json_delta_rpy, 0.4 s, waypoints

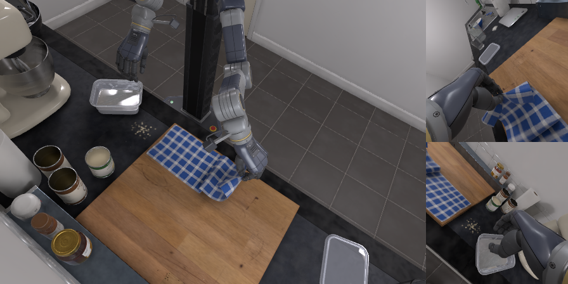R 458 126 1091, 8 2 -100, 97 23 8, 32, tips 15 23 125, 21 70 125, 4 70 126, -12 70 122, -27 73 110. L 530 602 1048, 0 0 -100, -8 -100 0, 0, tips 15 -38 124, 21 -52 126, 4 -51 126, -12 -47 122, -28 -49 109. Camera 918 659 1754, -50 -23 -83, -57 81 12

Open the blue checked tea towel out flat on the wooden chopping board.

{"right": {"position": {"x": 8.0, "y": 93.0, "z": -41.0}, "rotation": {"roll": -0.3, "pitch": 2.3, "yaw": -2.4}, "thumb": {"thumb_x": -0.1, "thumb_y": 0.1, "thumb_z": 0.0}, "index": {"index_x": 0.0, "index_y": 0.2, "index_z": 0.0}, "middle": {"middle_x": 0.0, "middle_y": 0.6, "middle_z": -0.7}, "ring": {"ring_x": 0.0, "ring_y": -0.1, "ring_z": 0.0}, "little": {"little_x": 0.1, "little_y": -0.2, "little_z": 0.0}}, "left": {"position": {"x": 5.6, "y": 50.9, "z": -46.2}, "rotation": {"roll": 0.1, "pitch": -0.5, "yaw": -0.9}, "thumb": {"thumb_x": 2.3, "thumb_y": -16.9, "thumb_z": -6.2}, "index": {"index_x": -0.7, "index_y": 12.5, "index_z": -4.8}, "middle": {"middle_x": 0.0, "middle_y": 5.9, "middle_z": -3.3}, "ring": {"ring_x": 0.0, "ring_y": -0.7, "ring_z": 0.0}, "little": {"little_x": 0.2, "little_y": -0.7, "little_z": -0.1}}}
